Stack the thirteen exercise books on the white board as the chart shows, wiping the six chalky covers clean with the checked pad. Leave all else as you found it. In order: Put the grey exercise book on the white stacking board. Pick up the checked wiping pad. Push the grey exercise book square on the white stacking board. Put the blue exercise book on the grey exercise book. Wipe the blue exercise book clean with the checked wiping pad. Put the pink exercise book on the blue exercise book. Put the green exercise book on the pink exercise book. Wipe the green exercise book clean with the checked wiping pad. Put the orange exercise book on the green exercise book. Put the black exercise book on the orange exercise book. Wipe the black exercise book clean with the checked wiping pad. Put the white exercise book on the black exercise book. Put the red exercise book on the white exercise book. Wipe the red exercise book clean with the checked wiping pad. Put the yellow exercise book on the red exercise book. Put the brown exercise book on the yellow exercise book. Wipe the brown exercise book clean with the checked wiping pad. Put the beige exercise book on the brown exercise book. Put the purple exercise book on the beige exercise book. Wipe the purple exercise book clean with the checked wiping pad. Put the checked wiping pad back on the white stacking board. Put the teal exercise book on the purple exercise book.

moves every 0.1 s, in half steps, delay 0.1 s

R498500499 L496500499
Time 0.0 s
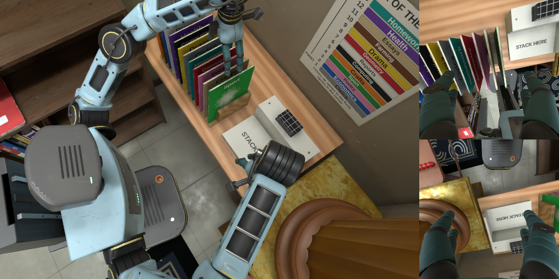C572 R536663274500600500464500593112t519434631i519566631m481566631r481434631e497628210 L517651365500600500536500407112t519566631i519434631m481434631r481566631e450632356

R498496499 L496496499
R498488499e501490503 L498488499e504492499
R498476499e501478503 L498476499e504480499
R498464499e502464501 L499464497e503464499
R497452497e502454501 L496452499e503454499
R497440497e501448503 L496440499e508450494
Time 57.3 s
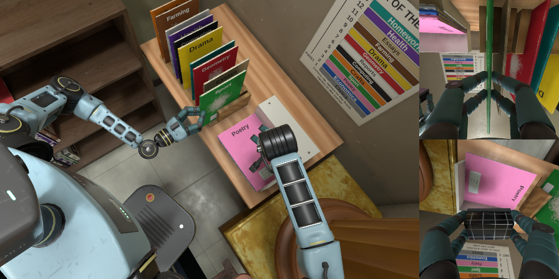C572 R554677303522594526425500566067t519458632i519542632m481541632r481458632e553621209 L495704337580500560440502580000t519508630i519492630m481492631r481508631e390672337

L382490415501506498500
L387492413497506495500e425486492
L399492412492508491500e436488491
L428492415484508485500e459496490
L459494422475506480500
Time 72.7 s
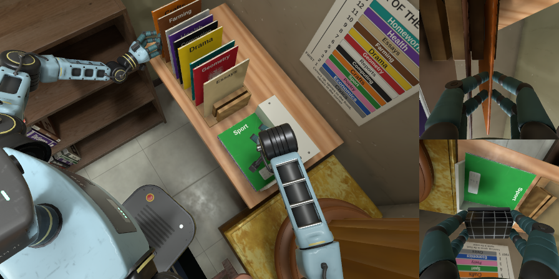C572 R554676303522594526425500566067t519458632i519542632m481541632r481458632e553621209 L457706422568500573427503568000t518510630i519494629m481492629r481508630e373654344

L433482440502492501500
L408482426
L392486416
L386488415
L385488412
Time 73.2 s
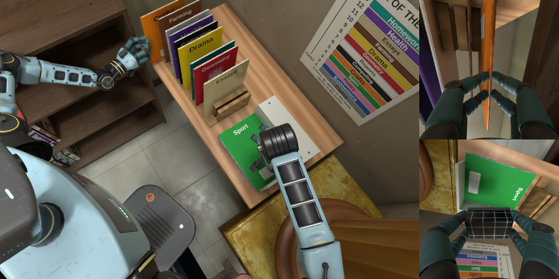C572 R554676303522594526425500566067t519458632i519542632m481541632r481458632e553621209 L441704410565501576424502565000t518509630i519494629m481493629r481509630e357646339

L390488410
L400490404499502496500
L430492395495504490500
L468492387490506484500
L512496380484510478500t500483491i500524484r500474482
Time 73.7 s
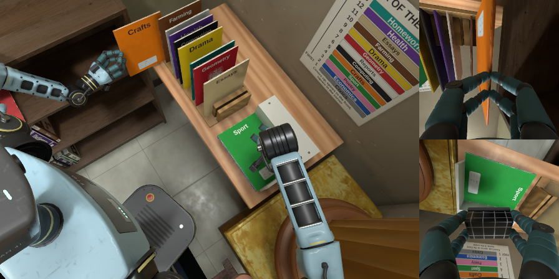C572 R554676303522594526425500566067t519458632i519542632m481541632r481458632e553621209 L422702394565501576424504565000t518506628i519496628m481494629r481504628e347637333

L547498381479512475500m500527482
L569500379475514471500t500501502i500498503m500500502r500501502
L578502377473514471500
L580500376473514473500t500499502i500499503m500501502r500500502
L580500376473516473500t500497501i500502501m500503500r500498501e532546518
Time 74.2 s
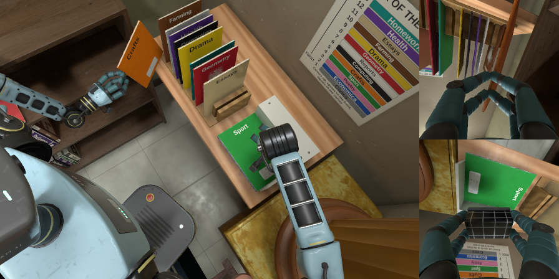C572 R554676303522594526425500566067t519458632i519542632m481541632r481458632e553621209 L430701371570500571431526568000t518508630i519494630m481493631r481506630e347638332

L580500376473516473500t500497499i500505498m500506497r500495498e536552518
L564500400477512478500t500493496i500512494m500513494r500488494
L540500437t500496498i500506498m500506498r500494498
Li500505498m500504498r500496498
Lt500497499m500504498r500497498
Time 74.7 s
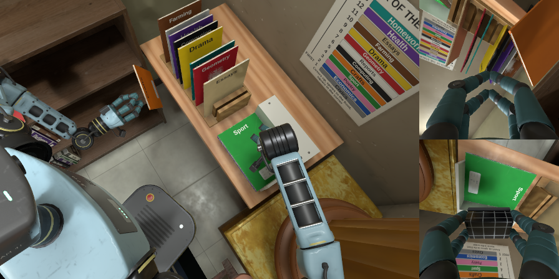C572 R554676303522594526425500566067t519458632i519542632m481541632r481458632e553621209 L444701349576500565443548566000t518507631i519495631m481494631r481505631e353648335

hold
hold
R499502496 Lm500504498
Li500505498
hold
